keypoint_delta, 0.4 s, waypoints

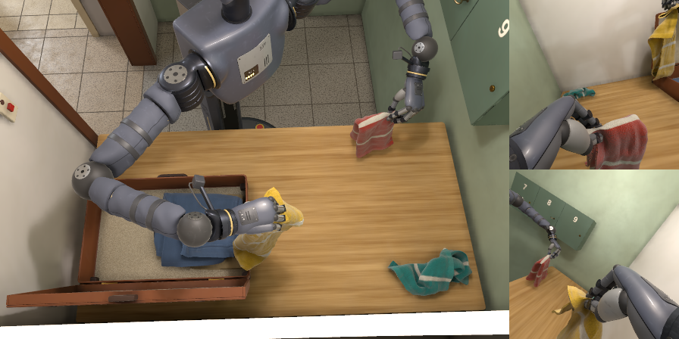R 29 930 249, 43 88 23, 87 -47 17, 0, tips 19 36 124, 22 50 126, 5 48 126, -13 47 122, -28 49 109. L 416 1138 607, -43 87 -22, -22 14 96, 3, tips 14 -33 124, 22 -50 126, 2 -53 128, -13 -44 120, -28 -49 109. Base. Camera 1402, -2 94 35, 100 2 0

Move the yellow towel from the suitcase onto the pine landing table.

R503500498501500500501500500t503543474i496473485m500486492r500500500l500501500 L500500500501499496499500505t507453474i496527485m503517490r501502498l500499500 B500500500
